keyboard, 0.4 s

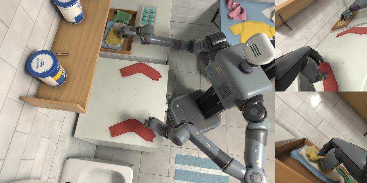R -124 1188 856, -60 79 9, -79 -61 10, 3, tips 13 41 121, 25 58 124, 6 62 125, -13 55 122. L 90 1105 187, -19 98 11, 82 22 -53, 34, tips 17 -22 123, 26 -73 125, 6 -72 124, -15 -72 121. Base. Camera 2095, 0 94 33, 100 0 0

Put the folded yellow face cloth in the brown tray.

R> d4 r4 s1 k1 l5 z20 thumb -2 -34 12 index 2 22 7 middle 0 14 4 ring -1 11 0 L> x1
